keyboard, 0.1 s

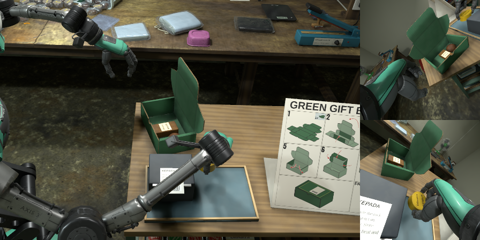R 121 736 717, 3 99 15, 17 -15 97, 31, tips 15 15 124, 15 77 125, 6 44 67, -9 41 59, -21 39 54. L -155 668 1031, 13 99 2, -99 13 -7, 40, tips 15 -19 124, 21 -74 125, 4 -74 125, -12 -74 121, -28 -76 109. Base. Camera 1639, 4 64 77, 100 -6 0

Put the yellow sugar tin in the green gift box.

R> a14 r14 w5 e2 x15
